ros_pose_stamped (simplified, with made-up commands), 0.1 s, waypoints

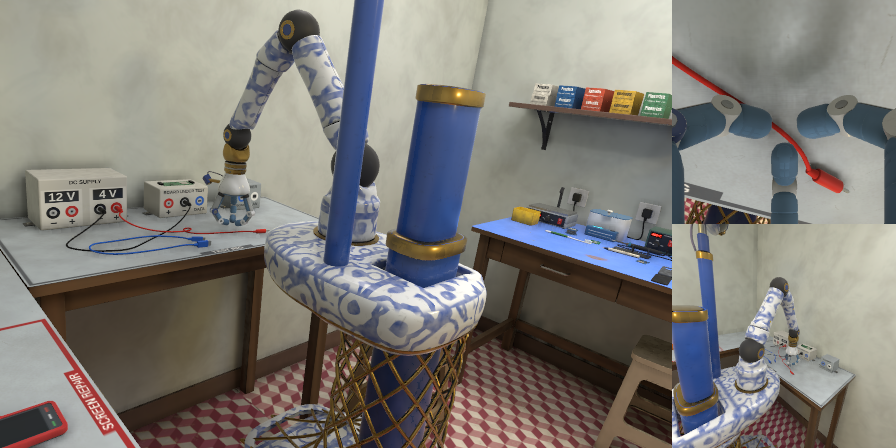R 424 85 21, -1 0 -100, -8 -100 0, 19, tips 0 -17 133, 15 9 133, -15 9 133. Base. Camera -668 797 417, 67 -69 -27, -69 -71 12
pose: {position: {x: 0.4239, y: 0.0849, z: 0.0212}, orientation: {x: -0.999, y: 0.041, z: 0.003, w: 0.001}}
gripper: {position: 0.0193}
thumb: {thumb_x: 0.0000, thumb_y: -0.0174, thumb_z: 0.1326}
index: {index_x: 0.0153, index_y: 0.0091, index_z: 0.1326}
middle: {middle_x: -0.0152, middle_y: 0.0092, middle_z: 0.1330}
base: {forward: 0.0000, left: 0.0000, turn_left: 0.000}

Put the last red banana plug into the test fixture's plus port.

pose: {position: {x: 0.4149, y: 0.0769, z: 0.0209}, orientation: {x: -0.999, y: 0.038, z: 0.004, w: 0.000}}
gripper: {position: 0.0196}
thumb: {thumb_x: 0.0000, thumb_y: -0.0179, thumb_z: 0.1331}
index: {index_x: 0.0161, index_y: 0.0092, index_z: 0.1328}
middle: {middle_x: -0.0155, middle_y: 0.0093, middle_z: 0.1331}
base: {forward: 0.0003, left: 0.0000, turn_left: -0.001}
